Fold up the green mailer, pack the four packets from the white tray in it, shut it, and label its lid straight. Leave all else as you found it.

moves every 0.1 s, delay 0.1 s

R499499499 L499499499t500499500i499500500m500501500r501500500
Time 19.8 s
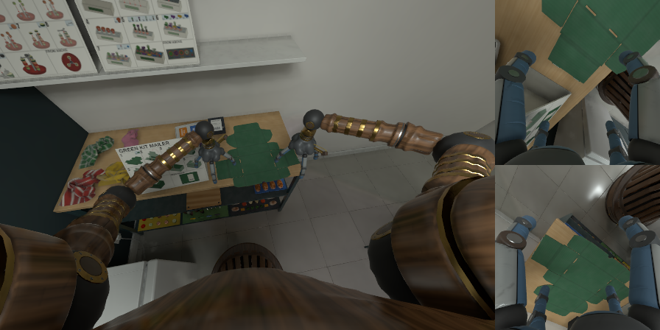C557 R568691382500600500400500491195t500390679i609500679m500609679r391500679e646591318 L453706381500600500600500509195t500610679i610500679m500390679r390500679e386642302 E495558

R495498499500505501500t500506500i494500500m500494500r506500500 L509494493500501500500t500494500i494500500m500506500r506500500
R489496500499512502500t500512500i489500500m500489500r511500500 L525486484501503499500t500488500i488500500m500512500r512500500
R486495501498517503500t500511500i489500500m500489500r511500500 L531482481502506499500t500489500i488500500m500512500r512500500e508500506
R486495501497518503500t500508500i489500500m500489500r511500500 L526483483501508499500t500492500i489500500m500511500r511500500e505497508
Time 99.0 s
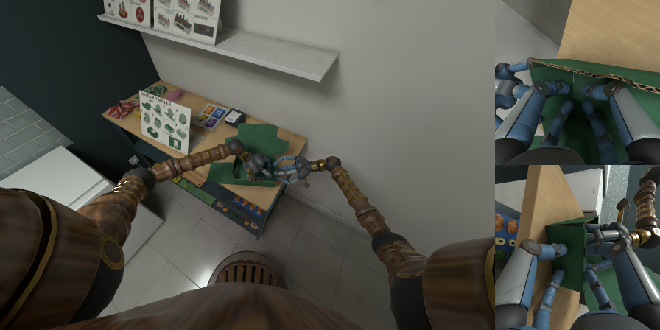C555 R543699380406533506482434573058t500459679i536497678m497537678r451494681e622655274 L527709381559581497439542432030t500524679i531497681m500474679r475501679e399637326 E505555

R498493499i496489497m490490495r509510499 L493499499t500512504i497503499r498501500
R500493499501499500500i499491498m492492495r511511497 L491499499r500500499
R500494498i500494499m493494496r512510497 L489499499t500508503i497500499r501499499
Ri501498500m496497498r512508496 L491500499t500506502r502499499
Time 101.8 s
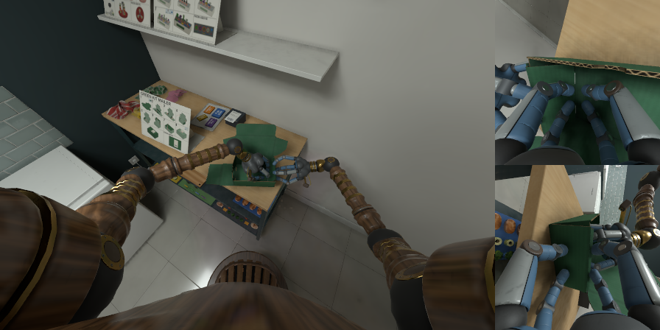C555 R543701381405530504482432571064t500461679i545504680m505544680r461500678e619656277 L526709382558581497439541432027t500524678i523501678m499477678r475500679e399636327 E505555

Ri491493498m492492499 Li505497502m503494503
R495503499i490492497m491491498
R496500499499499500500i489491497m490491498e502497505 Li506497502m503493503
R496497498i488491496m490491497e502497504 Lt500502501
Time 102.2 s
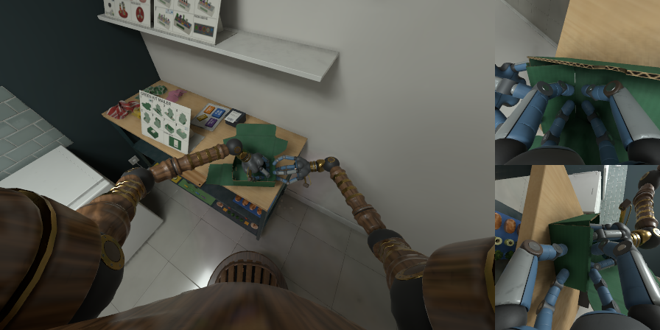C555 R543701381405531504482432571064t500460679i544503680m504543680r461499679e619656277 L526709382558581497440541431027t500524679i523501678m499477678r475500679e398637326 E505555

R496494498499500501500i489491496m490491497r497501501e500498502 Lm503493503
R498493498499500504500i490492496m491492497r499502500 Lm503492503
R500494499497501509500t500501499i491494497r501504499 L501501499t500502501i506497503m503492503
R501496499494501512500t500502499i495498499r502504499 Lm503492503
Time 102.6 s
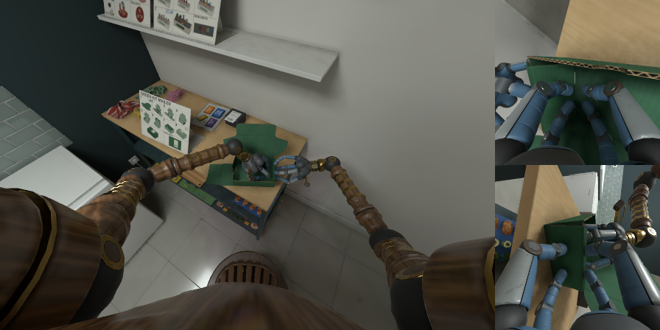C555 R543698381404527504484433572058t500459680i535495677m495536678r457498680e620655276 L526709382559581497440541431028t500524679i524500678m500476678r475500679e398637326 E505555

R501497498491502513500i501500501m498498499r502503499 Lt500503501m503492503
R500497498489502511500i505504502m498499500r503502500
R499498498486502508500i507505502m505503501r503500500
R499498499484502504500t500501500i505505502m507505502e501498506
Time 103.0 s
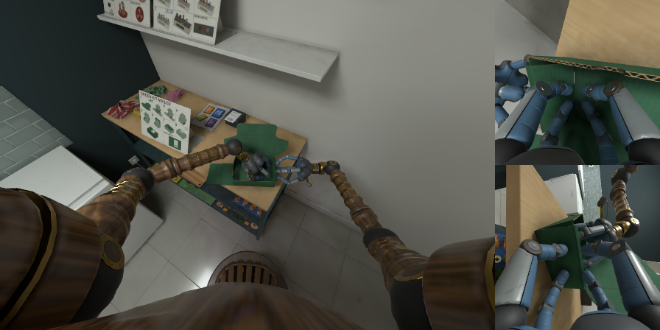C555 R544697380401512504496443582055t500460679i535496678m493535677r458502679e616657277 L526709381559581497440541431029t500524678i525500679m501475679r475500679e398637326 E505555

R498499498483502501500 Lt500504502m501494503
R499499498483503499500r501499499
R499499499483503497500i501500500r500499500
R499498499483503496500e509492503 Li503498501m500495502
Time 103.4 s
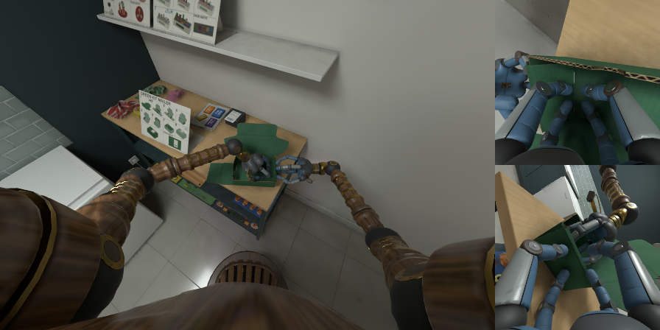C555 R545697380401512504499463593058t500461678i539500679m500539679r461501679e618656278 L526709381559581497440541431030t500524679i526499679m502474680r475500679e398637326 E505555

R498499499483503496500m498501500 Lm499495502
R498500499483503496500t500499501 Lt500504502i503499501
R498501499483503496500 Lm499496501
R497502499486503497500m494501501 Lt500505501
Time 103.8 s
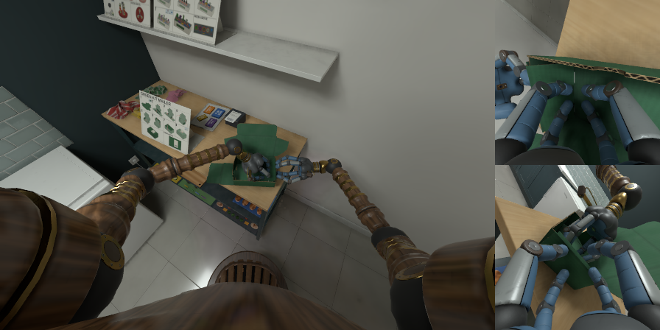C555 R545697381402520504502490599059t500461679i540500679m508539678r460500679e622654278 L526709382559581498440541431030t500524679i526499679m501474680r475500679e398637326 E505555

R497501498492502498500m493501501 Li502499501
R497501499
Rt500498501m489501501 Lt500504502m500497501
Rm488501501
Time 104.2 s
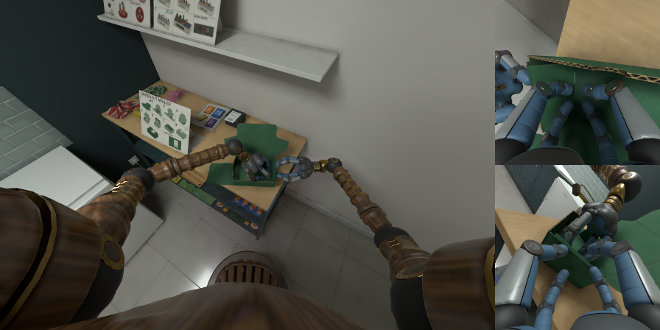C555 R545697381403522504504499600058t500461679i540500679m509539678r460500679e623653277 L526709382559581497440541431032t500525678i525500679m500474679r475500679e398637326 E505555

Rm486502501
R499499499500500500500t500498500m485502501 L499499499m500498501
Rm484502501
Rt500498500m484502500 Lt500503502
Rm483502500 Lm500499501
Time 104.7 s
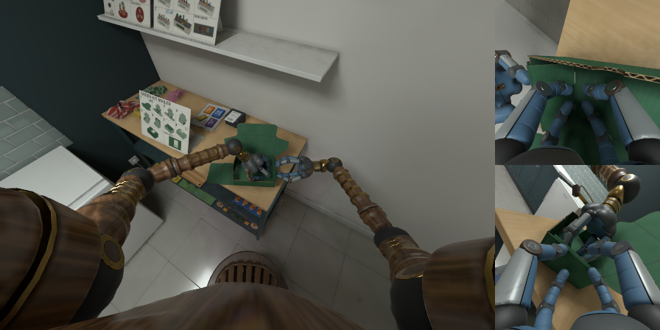C555 R545696381402521504504498600060t500460679i540500679m506539679r460500679e623653277 L526709382559581497440541431033t500526679i525500679m500473679r475500679e398637326 E505555

Rm482503500 Lt500502502m500500501
R499504499m482503500 Lt500502501i501500500
R498507499498500498500m481503500
R497509499497500498500t500500501m480503500 Lm501501500
R497509499497501498500 Lt500501500i499500500m501501499
